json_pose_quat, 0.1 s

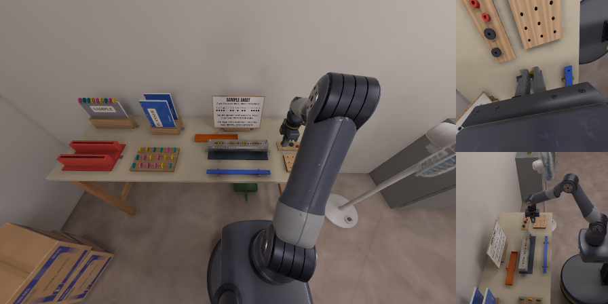R 537 -140 129, -1 0 -100, -100 1 1, 10. Base. Head 0 52. Camera 16 153 723, 62 0 -79, 0 -100 0
{"arm": {"position": [0.537, -0.140, 0.129], "rotation": [0.003, 0.703, -0.711, -0.001], "gripper": 0.010}, "base": [0.000, 0.000, 0.000], "head": [-0.001, 0.907]}

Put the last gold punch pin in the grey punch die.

{"arm": {"position": [0.558, -0.094, 0.140], "rotation": [0.001, 0.703, -0.711, -0.002], "gripper": 0.000}, "head": [-0.003, 0.907]}
